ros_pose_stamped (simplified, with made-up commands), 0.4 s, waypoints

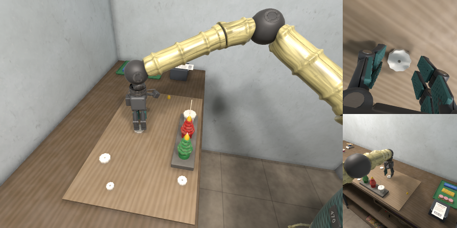R 872 -128 62, -1 0 -100, -50 87 0, 59. Camera 519 374 607, 30 -71 -64, -90 -43 5
pose: {position: {x: 0.8722, y: -0.1279, z: 0.0615}, orientation: {x: 0.259, y: -0.966, z: -0.002, w: 0.003}}
gripper: {position: 0.0586}

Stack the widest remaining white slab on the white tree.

pose: {position: {x: 0.8758, y: -0.1247, z: 0.0609}, orientation: {x: 0.264, y: -0.965, z: -0.001, w: 0.000}}
